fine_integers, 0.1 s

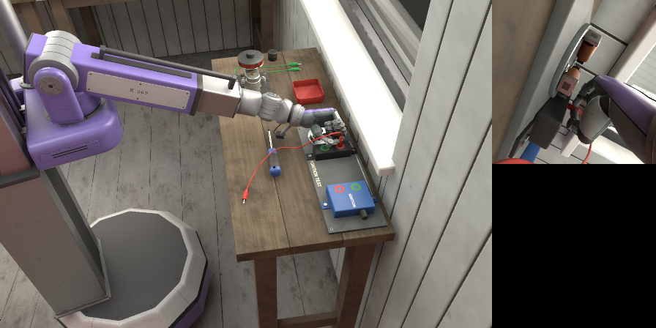R 712 -297 55, 22 -95 -24, 97 23 0, 0, tips 16 38 105, 20 57 105, 7 32 70, -8 29 64, -18 30 57. Camera 175 -1084 950, 21 66 -72, 93 -36 -6
71215,-29674,5471,11955,15016,-9338,0,1566,3769,10470,1959,5741,10470,669,3250,6992,-757,2880,6437,-1771,3047,5708

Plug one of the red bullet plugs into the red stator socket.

71267,-29686,5487,11965,15020,-9338,0,1568,3623,10420,1901,5830,10473,664,3248,7021,-767,2886,6509,-1733,3053,5804
